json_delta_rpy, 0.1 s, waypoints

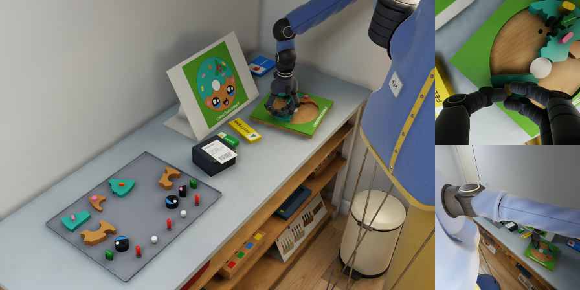R 203 -683 46, -3 0 -100, -100 -6 3, 0, tips 0 -12 160, 15 12 161, -15 4 158. Camera 851 949 1276, -18 -76 -63, -98 22 1

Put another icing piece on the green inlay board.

{"arm": {"position": {"x": -0.3, "y": -0.6, "z": -5.2}, "rotation": {"roll": -0.1, "pitch": -0.1, "yaw": -0.5}, "thumb": {"thumb_x": 0.0, "thumb_y": 6.3, "thumb_z": -3.7}, "index": {"index_x": 0.0, "index_y": -8.6, "index_z": -4.3}, "middle": {"middle_x": 0.0, "middle_y": 1.4, "middle_z": -0.3}}}
